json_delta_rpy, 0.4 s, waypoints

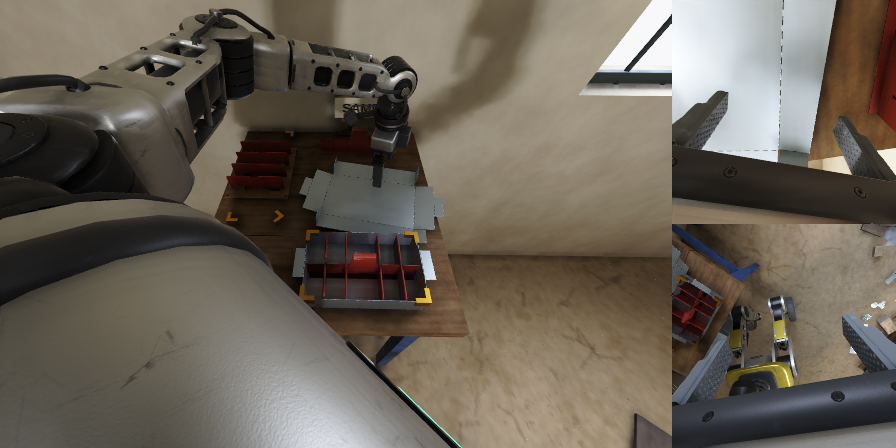R 338 -208 458, 0 0 -100, 0 -100 0, 110. L 533 285 50, 7 -2 -100, 94 33 6, 106. Base. Head 42 54. Camera 94 49 465, 44 40 -81, 67 -74 0

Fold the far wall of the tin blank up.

{"right": {"position": {"x": 0.0, "y": 0.1, "z": 0.1}}, "left": {"position": {"x": -13.2, "y": 15.1, "z": -1.1}, "rotation": {"roll": 0.8, "pitch": 4.1, "yaw": 10.5}}}
